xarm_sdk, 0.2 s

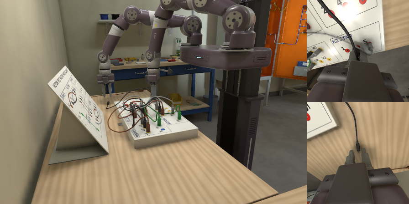R 533 -325 882, 0 0 -100, 99 -15 0, 24. L 294 -152 894, -1 1 -100, -49 -87 0, 12. Base. Camera 635 876 1210, -29 -90 -31, -95 32 -3
right.set_servo_cartesian([532.7, -324.9, 881.8, -180.0, 0.2, 81.4])
right.set_gripper_position(217)
left.set_servo_cartesian([294.1, -152.2, 893.9, -179.9, 0.5, -29.3])
left.set_gripper_position(106)
base.move(0.0, 0.0, 0.0)

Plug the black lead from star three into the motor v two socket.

right.set_servo_cartesian([532.7, -324.7, 880.8, -180.1, 0.1, 81.4])
left.set_servo_cartesian([294.7, -152.3, 892.5, -179.8, 0.3, -29.3])
left.set_gripper_position(0)
base.move(0.1, -0.1, 0.0)
